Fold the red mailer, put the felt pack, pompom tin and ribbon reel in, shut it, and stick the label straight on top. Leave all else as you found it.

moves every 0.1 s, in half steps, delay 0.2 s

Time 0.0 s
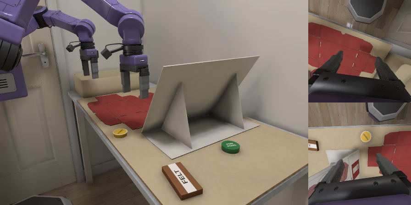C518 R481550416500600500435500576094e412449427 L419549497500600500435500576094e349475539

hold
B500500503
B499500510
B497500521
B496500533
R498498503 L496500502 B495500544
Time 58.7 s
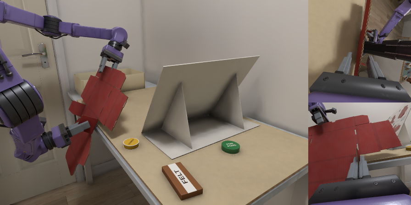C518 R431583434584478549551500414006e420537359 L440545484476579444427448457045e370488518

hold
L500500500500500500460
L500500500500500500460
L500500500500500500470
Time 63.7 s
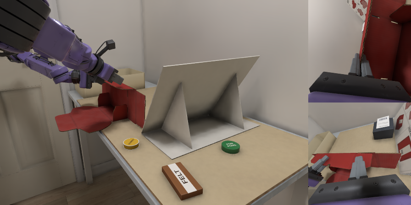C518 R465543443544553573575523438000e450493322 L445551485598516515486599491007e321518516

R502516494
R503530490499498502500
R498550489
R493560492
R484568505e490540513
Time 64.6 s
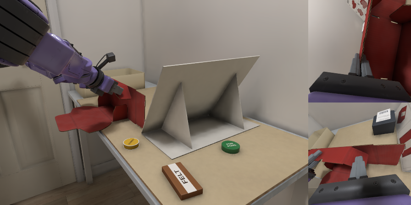C518 R463556443543553573576524439000e448501325 L445551485598515515486599491007e321518516

R465516553
R467502553
R470492550
R475484546
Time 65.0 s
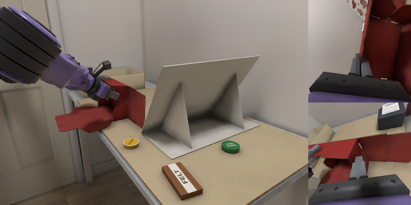C518 R458561450543553573575524439000e448506331 L445551485598516515486599491007e321518516

R480478540
R485480529
R492482521 L498506499
hold
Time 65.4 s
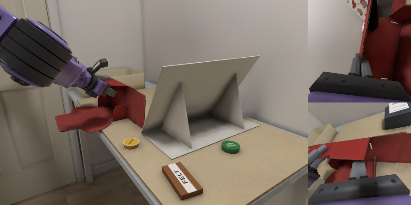C518 R454559457543553573575524439000e450509338 L445551485598516516486599491007e321518516

R496496502
R484506478
R469518454
R458530433
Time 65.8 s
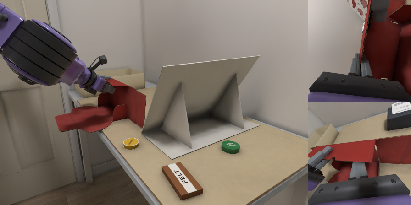C518 R453557459543553573575524439000e450509340 L445551485597516516485599491007e321518516

R458530423499500502500e473502437
R487512415494504505500
R526490407487506510500
R567468415482508514500
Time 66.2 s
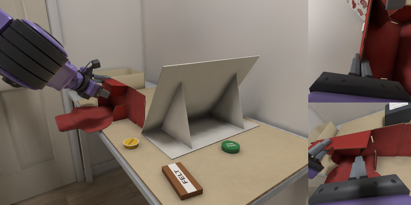C518 R447561451543553573575524439000e448509334 L445551485598516515486599491007e321518516

R595456431480510517500
R610448450478510519500
R616444462478510519500
R620442468477510518500
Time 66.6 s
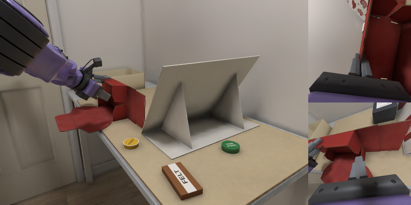C518 R454558437542561567572523434000e448499322 L445551485598516515486599491007e321518516

R620442471477510518500
R620442471477510518500e515456504
R614448476480508517500
R591486496485506514500
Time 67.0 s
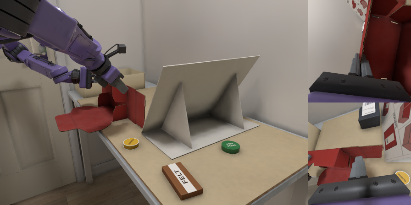C518 R473549432539573556566521428000e451487320 L445551485598516515486599491007e321518516

R567528521
R548564539
R539580547
R535584549
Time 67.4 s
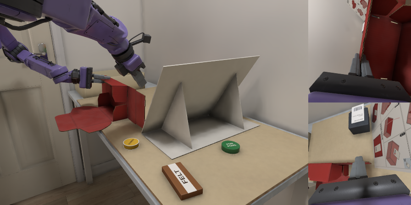C518 R488545430535581548561519423000e454484323 L445551485598516515486599491007e321518516

R532582547
R522562534
hold
R504514508
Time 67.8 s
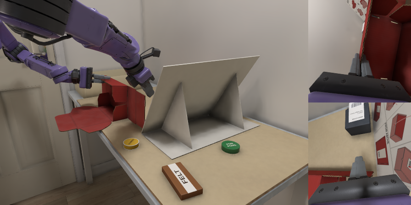C518 R495557437534581547561519423000e457490333 L445551485598516516485599491007e321518516

hold
hold
hold
R479500474499500502500
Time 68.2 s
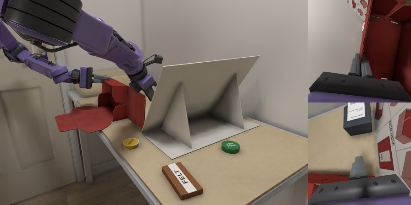C518 R496562440534581547561519423000e457492336 L445551485598516516486599491007e321518516

R457498447499500504500
R435496431
R422496434503498500500
R411502445508498493500
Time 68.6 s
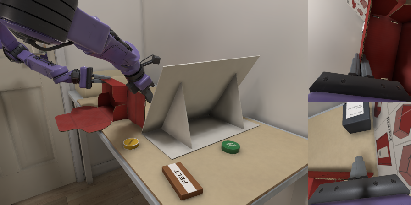C518 R493562436534582547561519423000e456491333 L445551485598516515486599491007e321518516

R401508458512496487500e461506433
R389512474518494483500e459518444
R381512488519494482500
R380512507519494482500
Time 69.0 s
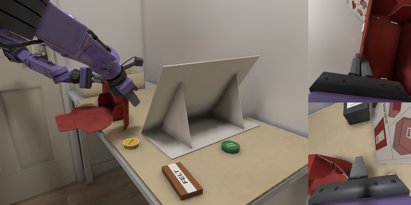C518 R479562427536578551562520424000e451490322 L445551485598516515485599491007e321518516

R386510522519494482500
R398510536520494483500
R411510541520494483500
R425510546518494483500
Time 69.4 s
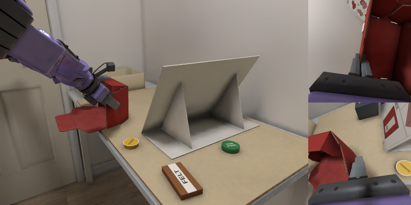C518 R458564428543567560567521429000e446497318 L445551485598516515485599491007e321518516

R435512546514494481515
R439520541504488468500e481566541
R441524535495484456537
R459520531499484454500
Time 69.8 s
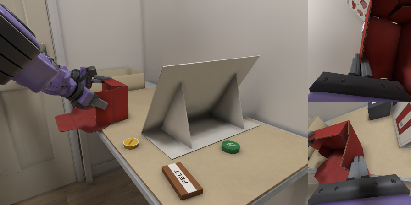C518 R447566435547557567572519433015e444506323 L445551485598516515485599491007e321518516

R484512531509486464522
R509506534519486474500
R524504541524484481508
R532504544523488482500
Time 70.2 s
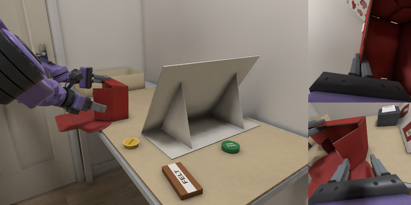C518 R442568440553546571579504439061e442512327 L445551485598516515485599491007e321518516

R535504547522494484500
R535504547522504484500
R536504545519514484500
R537504538514524488500
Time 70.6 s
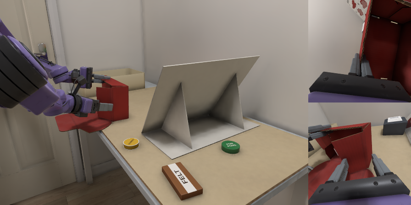C518 R447569446552531580583504444070e441515330 L445551485598516516486599491007e321518516

R537504528507532490500e474544548
R540504517502538494500e472542547
R540504510500542497496e471540545
R542504501497544498500e473536545
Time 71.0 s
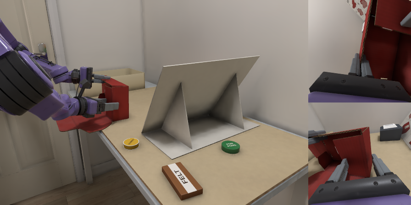C518 R453569452563521575576503435070e439521337 L445551485597516516486599491007e321518516

R540504497494544501486e476530542
R538504496485536516500e489516532
R530504497476526532476e504500521
R522502501479514532500e512494511
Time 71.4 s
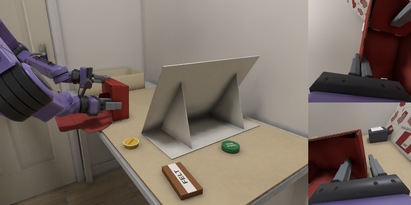C518 R459570453579522558559501419052e434527344 L445551485597516516486599491007e321519516

R515500504486506522472
hold
R510500503 L496506499
hold
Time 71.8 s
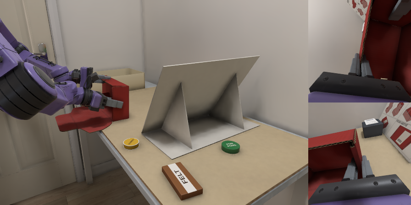C518 R462570453578539549553501415014e435527347 L445551486598515516486599491007e321519516

hold
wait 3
L500500500500500500500
hold
hold
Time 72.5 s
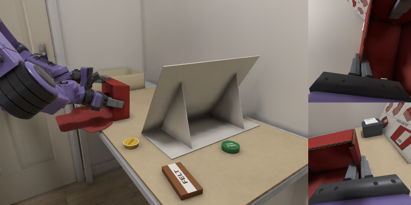C518 R462570453578539548553500415013e435527347 L445551486597516517486599491007e321519516

hold
hold
hold
L500500500
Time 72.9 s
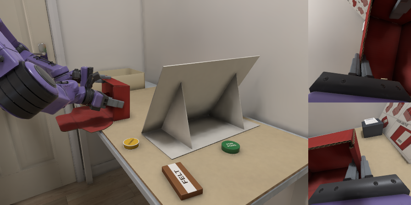C518 R462570453578539548553500415013e436527347 L445551486597516517486599491007e322519516

hold
hold
hold
L498500499500500500523
hold
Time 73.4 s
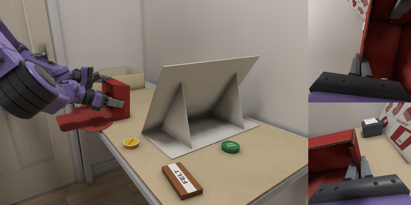C518 R463570453578539548552500415013e436527347 L446551486597516517486599491007e322519516

hold
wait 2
R501500498 L479500492500502500500
R504500495 L450500483
R507500490 L425496473
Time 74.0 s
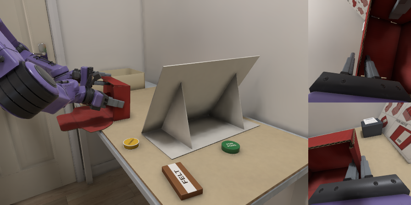C518 R463570453578540547552500414013e436527347 L445551486597516517486599491030e322519516

R509500484 L416490469500502500496
R512500481 L433478472482494501500e455484503
R513500480 L462466481455484503496e474494498
R514500478 L485460494431474505500
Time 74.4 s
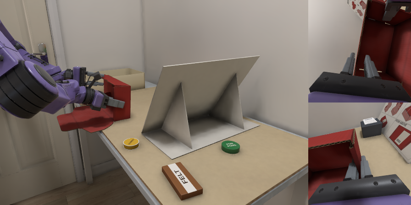C518 R463570452578540548552501414013e436526346 L436550483597516516485599491026e315516518

R515500476 L496460505418468506495
R515500476 L499468514414466505500
R517500475 L497476520412466506496
R515500476 L496484525412466506500e498488509
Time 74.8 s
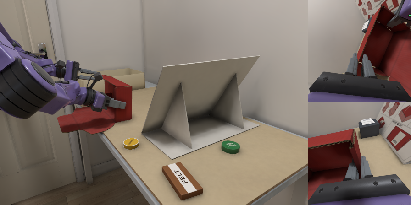C518 R465570448578540548552501414013e437525343 L431545481595524521486591461017e312515518

R517500475 L495486529412468506496e494482511
R515500476 L499490532412468506500e492482511
R514500478 L502494534412466506500e495476516
R513500480 L507498533412466506500e503472520
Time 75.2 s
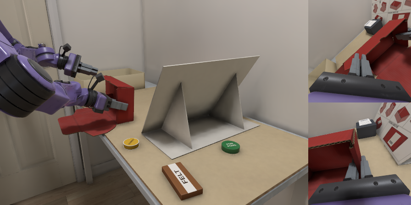C518 R468570445578540548552501414013e438523340 L431541484590538523494561421007e312513519

R510502483 L513504535412466506492e509464527
R510502487 L522512534412466506500e517464528
R507502490 L530518533412466506500e519472522
L526518525431474505500
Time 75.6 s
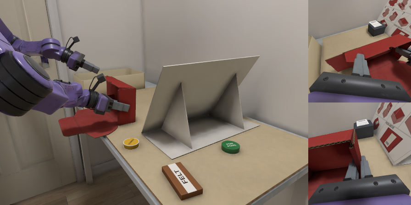C518 R470570441578540548552501414013e439521337 L431541490584551517509517402000e312509522

L519512514458484503500
hold
hold
hold
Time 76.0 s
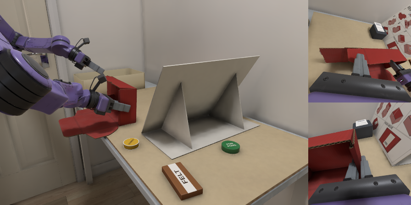C518 R471570440578540548552501414013e439520336 L435543494581559507524478405000e315505525

hold
L501514508499502502500
L502530517498504503500
L499548514
L496560505
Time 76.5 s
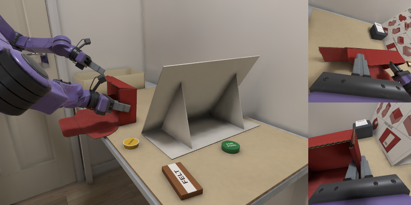C518 R471570440578540548552501414013e439520336 L436544495580559506525476406000e315505525

L498566486
L505566471
L515558454
L525546444
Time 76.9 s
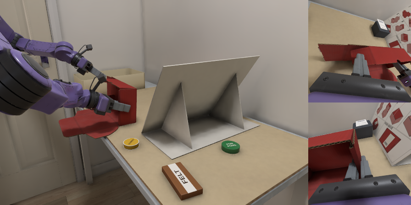C518 R471570440578540548552500414013e439520336 L436552496580560504524475406000e315507524

L529530442e535552467
L531518443e537546468
L530504447e536538472
R501500498 L530496450e537530478
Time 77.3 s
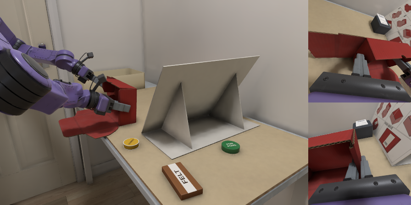C518 R471570440578540548552500415013e439520336 L438560488580560505524475406000e319515519

L528488456e536522482
L526482462e535516487
L521480473e527510491
L516482482
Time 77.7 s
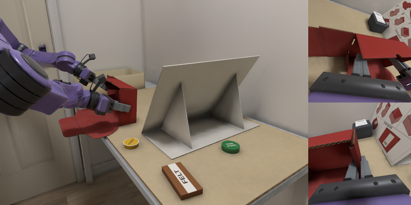C518 R471570440578540548551501414013e439520335 L444560480580560505524475406000e326521515

hold
L501496496
L474508495
L445518493
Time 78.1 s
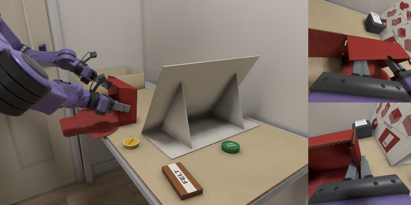C518 R471570440579540547551501414013e439520335 L446558477580560505524475406000e328521514

L420528492
L412526496
L415510529498500506500
L429486567495500514500e437426547
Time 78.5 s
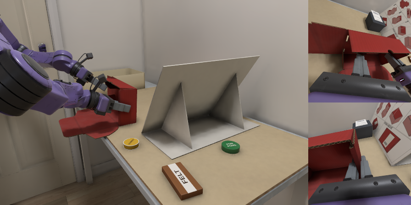C518 R471570440578540548552501414013e439520335 L439560476580560505524475406000e323521514

L456466602493498520500e458408559
L482454620492498521500e479406557
L506446628492496521500e498416549
L521444628492496521500
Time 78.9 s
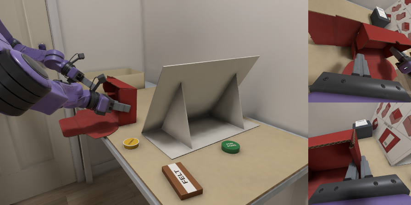C518 R471570440578540548552501414013e439520335 L427560483576564504525475407000e312511520

L527442626492496521500e522432537
L529442625490496523500
L529442625490496523500
L529448620492496521500
